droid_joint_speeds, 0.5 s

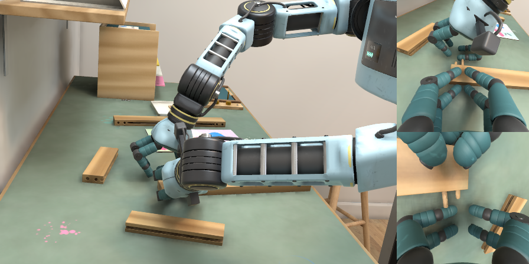R joints 83 3 -111 64 -109 59 -119, 585 10 -1, 36 1 -93, 92 16 36, 16, tips 19 -15 109, 19 16 109, -19 16 109, -19 -16 109. L joints 54 41 -71 70 -53 56 -166, 543 102 29, 6 -84 -54, -98 -16 14, 4, tips 19 10 131, 19 -10 131, -19 -10 131, -19 10 131. Torso joints 672. Base. Camera 645 887 396, -16 -94 -31, -99 13 10

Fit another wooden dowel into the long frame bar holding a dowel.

[-0.02, -0.09, 0.01, -0.08, 0.01, 0.02, 0.01, 0.86, 0.000, 0.000, 0.000, 0.000, 0.000, 0.000, 0.000, 0.000, 0.000, 0.000, 0.000, 0.000, 0.01, -0.02, 0.00, 0.00, -0.01, -0.01, 0.02, 0.96, 0.000, 0.000, 0.000, 0.000, 0.000, 0.000, 0.000, 0.000, 0.000, 0.000, 0.002, 0.002, 0.000, 0.000, 0.000, 0.000]
